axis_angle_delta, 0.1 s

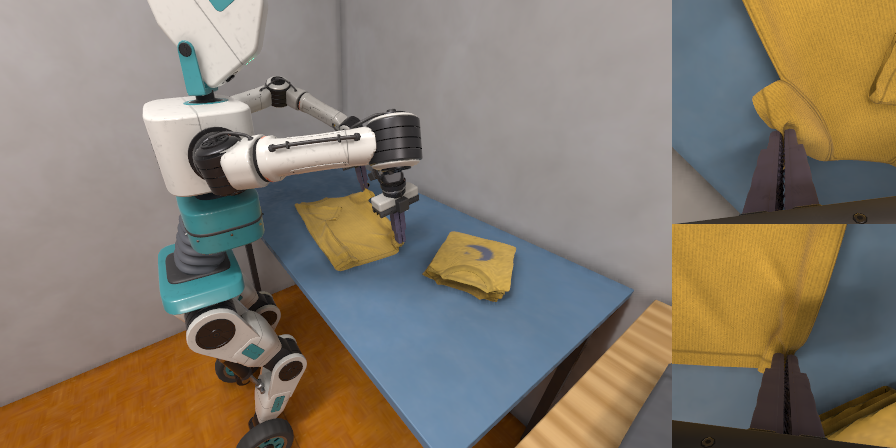R 512 -219 44, 21 -1 -98, 98 -8 21, 2. L 588 97 89, 32 17 -93, -90 36 -25, 3. Base. Camera -30 -824 555, 41 77 -50, 87 -48 -4

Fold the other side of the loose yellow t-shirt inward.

right position: -0.7 0.1 0.5; rotation: -0.20 -0.98 -0.04 2.0; gripper: 0.1
left position: -1.4 0.2 1.3; rotation: -0.26 -0.58 0.77 3.9; gripper: 0.2
base: 0.0 0.0 0.0
